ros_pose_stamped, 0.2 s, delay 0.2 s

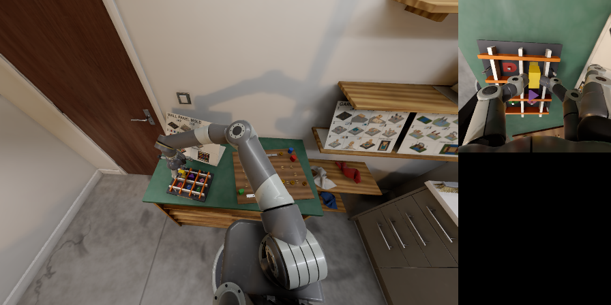R 480 514 948, 5 0 -100, 99 -14 5, 16, tips 0 -22 175, 30 107 171, 0 18 177, -30 94 177. Base. Camera 14 164 1791, 60 6 -79, 9 -100 0
pose: {position: {x: 0.4804, y: 0.5144, z: 0.9479}, orientation: {x: 0.756, y: 0.654, z: 0.016, w: 0.017}}
gripper: {position: 0.0161}
thumb: {thumb_x: 0.0000, thumb_y: -0.0217, thumb_z: 0.1748}
index: {index_x: 0.0303, index_y: 0.1070, index_z: 0.1710}
middle: {middle_x: 0.0000, middle_y: 0.0177, middle_z: 0.1768}
ring: {ring_x: -0.0303, ring_y: 0.0941, ring_z: 0.1766}
base: {forward: 0.0000, left: 0.0000, turn_left: 0.000}

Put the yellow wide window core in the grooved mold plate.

pose: {position: {x: 0.4807, y: 0.5144, z: 0.9405}, orientation: {x: 0.756, y: 0.654, z: 0.017, w: 0.017}}
gripper: {position: 0.0015}
thumb: {thumb_x: 0.0000, thumb_y: -0.0088, thumb_z: 0.1702}
index: {index_x: 0.0303, index_y: 0.1085, index_z: 0.1699}
middle: {middle_x: 0.0000, middle_y: -0.0022, middle_z: 0.1682}
ring: {ring_x: -0.0303, ring_y: 0.0940, ring_z: 0.1767}
base: {forward: 0.0001, left: 0.0000, turn_left: 0.000}
